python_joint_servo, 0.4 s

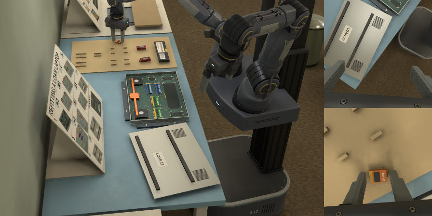R joints 12 44 -38 65 10 65 -95, 503 -516 808, 0 0 -100, 81 -59 0, 39. L joints -2 1 -27 69 -1 102 -94, 359 411 1114, 11 -26 -96, -92 -39 0, 110. Torso joints 401. Base. Camera 866 1501 1907, -23 -76 -60, -96 28 1
right.servo_j([0.202, 0.764, -0.656, 1.139, 0.175, 1.129, -1.656])
right.gripper.move(0.039)
left.servo_j([-0.029, 0.016, -0.464, 1.206, -0.020, 1.782, -1.636])
left.gripper.move(0.110)
torso.move(0.401)
base.move(0.000, 0.000, 0.000)

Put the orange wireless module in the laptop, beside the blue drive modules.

right.servo_j([0.209, 0.768, -0.650, 1.135, 0.179, 1.134, -1.659])
right.gripper.move(0.000)
